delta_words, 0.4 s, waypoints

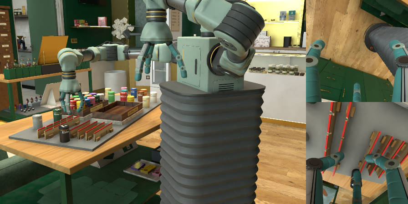R -375 352 1313, 1 100 0, 85 -1 -52, 49, tips 0 -40 147, 25 14 147, -25 15 147. L 10 122 887, 0 100 0, -35 0 94, 142, tips 0 82 147, 71 -41 147, -71 -41 147. Base. Camera 470, 0 23 97, 100 0 0

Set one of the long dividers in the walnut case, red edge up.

R left 47 down 41 away 21 ccw 10 close 27t500521500i491495500m509495500 L right 0 B500500500
